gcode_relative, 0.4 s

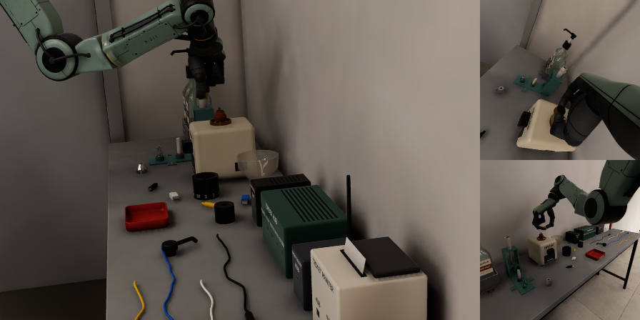R 532 -225 200, 0 1 -100, 58 81 1, 7, tips 23 37 128, 24 72 131, 8 55 75, -14 51 67. Camera -233 -1767 528, 47 84 -27, 86 -50 -6

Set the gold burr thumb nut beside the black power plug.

G91 G1 X-71.7 Y26.9 Z-51.1 A0.5 B-0.8 C-13.8 S0.0
